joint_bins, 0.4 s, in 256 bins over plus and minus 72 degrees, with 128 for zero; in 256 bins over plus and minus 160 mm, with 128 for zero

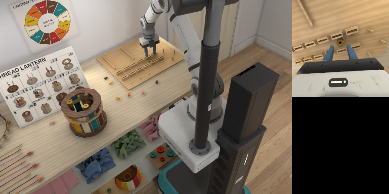R joints 8 43 94 0 42 1, 634 -84 68, 1 0 -100, -17 -98 0, 42. Torso joints 505. Base. Camera -519 619 1092, 61 -33 -72, -56 -83 -9

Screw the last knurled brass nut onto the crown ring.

128 133 128 128 124 128 96 128 128 128 128
